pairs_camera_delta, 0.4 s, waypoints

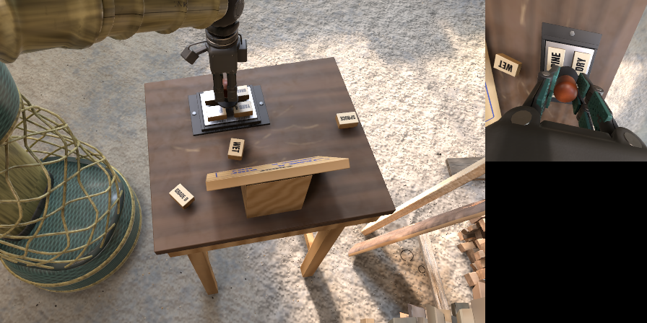R -40 -172 866, 1 50 87, -5 -87 50, 34. Base. Camera 753, -1 -49 -87

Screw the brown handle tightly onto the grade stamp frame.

position x=+2 y=+0 z=+3 rotation rx=+0.6 ry=+27.4 rz=+47.1 grip=-9 | base forward=+0 left=+0 turn_left=+0.0
